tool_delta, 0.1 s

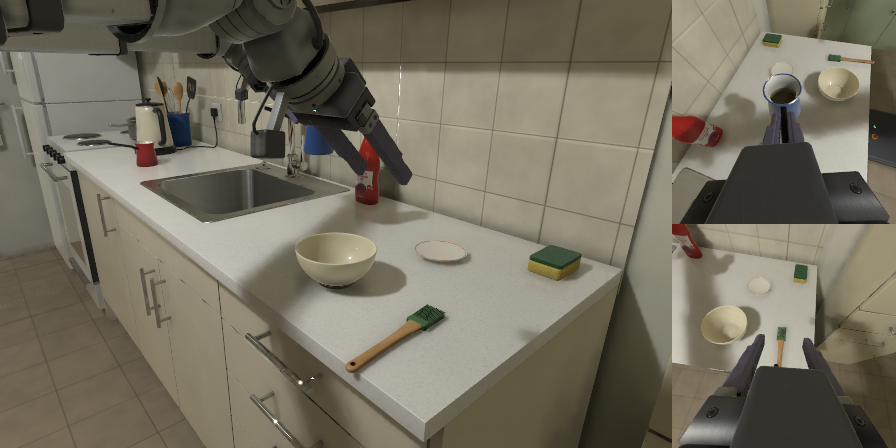R 51 114 505, 51 70 51, 70 0 -71, 56. L -87 111 1014, 65 68 -35, -47 0 -88, 9. Camera 381, 0 34 94, 100 0 0

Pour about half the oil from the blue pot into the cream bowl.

R500500500 L518515522500499500491
